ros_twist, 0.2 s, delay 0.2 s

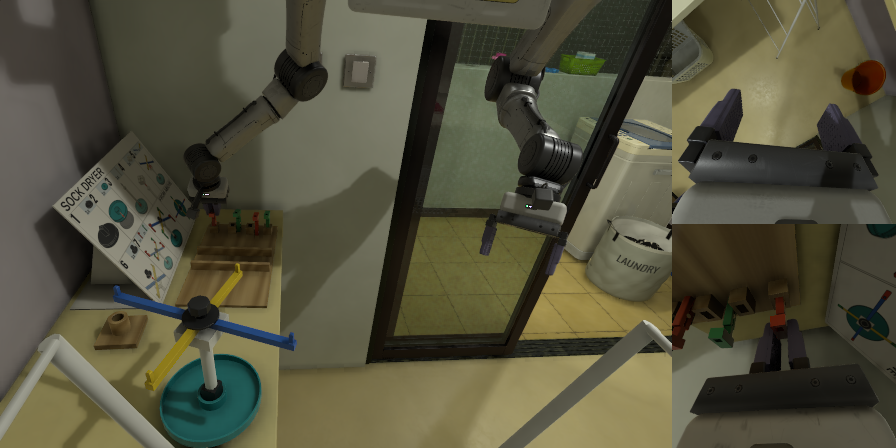R -92 -517 82, -33 -9 -94, 24 -97 0, 12. L 196 198 274, 48 -12 -87, -42 -90 -11, 94. Base. Camera 777 -31 645, -84 -13 -53, -20 98 8

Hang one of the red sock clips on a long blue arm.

right_twist: {linear: {x: 0.005, y: 0.001, z: 0.090}, angular: {x: 0.00, y: 0.00, z: 0.00}}
right_gripper: {position: 0.006}
left_twist: {linear: {x: 0.000, y: 0.000, z: 0.000}, angular: {x: 0.00, y: 0.00, z: 0.00}}
left_gripper: {position: 0.094}
cmd_vel: {linear: {x: 0.000, y: 0.000}, angular: {z: 0.00}}
